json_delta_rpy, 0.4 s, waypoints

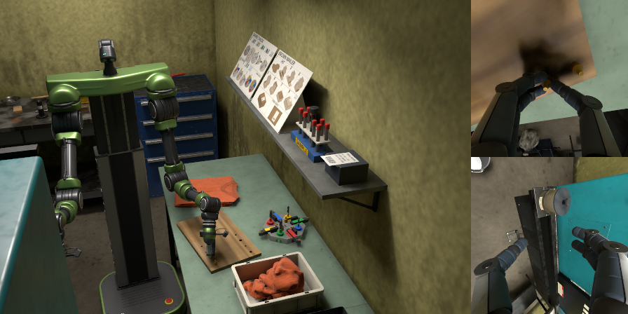R 777 -342 250, 67 -7 -74, 73 -7 67, 70, tips 0 -44 146, 12 43 147, -12 43 147. L 554 280 44, -1 0 -100, 91 -42 -1, 4, tips 0 10 144, 12 -12 146, -12 -11 146. Base. Camera 2133 -184 1386, -83 31 -46, 36 93 -1

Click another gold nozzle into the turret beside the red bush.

{"right": {"grip": 0.56, "thumb": {"thumb_x": 0.0, "thumb_y": -1.0, "thumb_z": -0.1}, "index": {"index_x": 0.0, "index_y": 0.7, "index_z": 0.1}, "middle": {"middle_x": 0.0, "middle_y": 0.7, "middle_z": 0.1}}, "left": {"position": {"x": -11.2, "y": 40.0, "z": 63.1}, "rotation": {"roll": 0.0, "pitch": 0.0, "yaw": -4.2}, "grip": 0.00, "thumb": {"thumb_x": 0.0, "thumb_y": -11.7, "thumb_z": -4.8}, "index": {"index_x": 0.0, "index_y": 9.9, "index_z": -3.9}, "middle": {"middle_x": 0.0, "middle_y": 11.7, "middle_z": -4.8}}}
